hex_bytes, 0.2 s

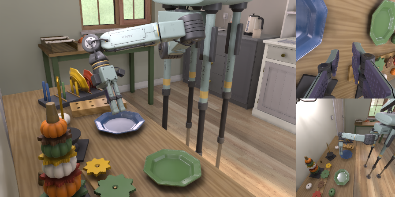R -113 370 804, 35 83 -44, 53 -56 -64, 22. Base. Camera 499, 0 38 92, 100 0 0

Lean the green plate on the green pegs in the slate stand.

87E99B99D7477F2816D04800800800
